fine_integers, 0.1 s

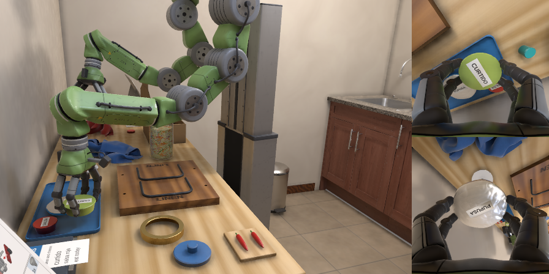R 464 -199 227, 23 27 -94, -76 64 0, 92, tips 19 -55 147, 18 53 147, -18 52 147, -18 -54 147. L 547 246 65, 1 -1 -100, 65 76 0, 61, tips 19 39 146, 18 -38 146, -18 -39 146, -18 39 146. Base. Camera 594 1043 460, -44 -86 -28, -89 45 2
46369,-19852,22724,-11836,25439,2155,9183,1874,-5484,14663,1842,5299,14661,-1842,5211,14662,-1842,-5392,14654,54689,24649,6473,10847,29306,-110,6144,1860,3939,14650,1842,-3805,14646,-1842,-3889,14631,-1842,3917,14632,0,0,0

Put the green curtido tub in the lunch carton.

46309,-19872,22786,-11832,25431,2150,7711,1859,-4493,14686,1942,3699,14661,-1742,3611,14662,-1742,-3692,14654,53475,23883,10802,11101,28457,-617,4655,1843,3087,14565,1842,-2619,14460,-1842,-2581,14443,-1842,2675,14449,-10,-2,0
